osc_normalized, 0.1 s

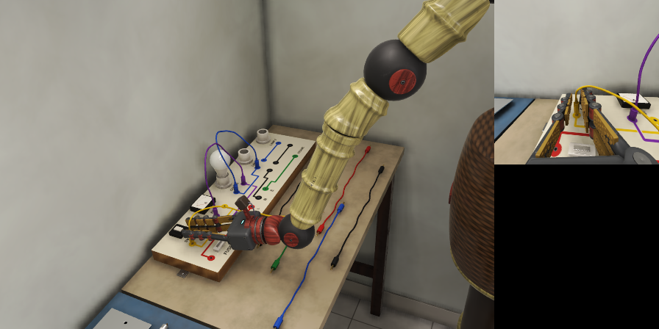R 761 284 84, 97 13 -21, 13 -99 0, 18. Base. Camera 145 1004 878, 43 -71 -55, -88 -46 -9

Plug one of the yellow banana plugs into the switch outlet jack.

[0.000, 0.000, 0.000, 0.000, 0.000, 0.000, 0.90, 0.000, 0.000, 0.000]
